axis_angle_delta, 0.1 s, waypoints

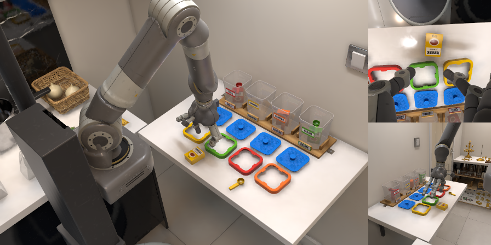R 447 -11 105, 3 10 -100, 12 99 10, 61, tips 0 -43 176, 30 125 157, 0 41 178, -30 124 157. Camera -301 -829 1193, 46 58 -67, 71 -70 -11

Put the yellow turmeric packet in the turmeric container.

position: -1.7 1.1 -1.2; rotation: 0.59 0.76 0.28 0.4; gripper: 6.1; thumb: 0.0 0.0 0.0; index: 0.0 0.0 0.0; middle: 0.0 0.0 0.0; ring: 0.0 0.0 0.0
